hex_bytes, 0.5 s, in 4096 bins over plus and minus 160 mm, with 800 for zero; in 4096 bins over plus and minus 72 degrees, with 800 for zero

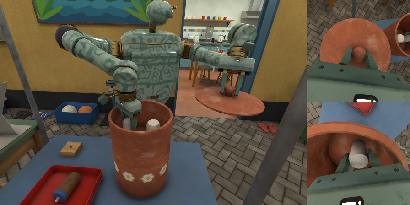R -89 354 501, 0 100 0, -65 0 76, 52. L 279 204 516, -21 87 -45, -91 0 41, 37. Base. Camera 628, 1 44 90, 100 -2 0

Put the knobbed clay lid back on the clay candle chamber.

7F58048017FD8006B2728800800800800800800C03800800800
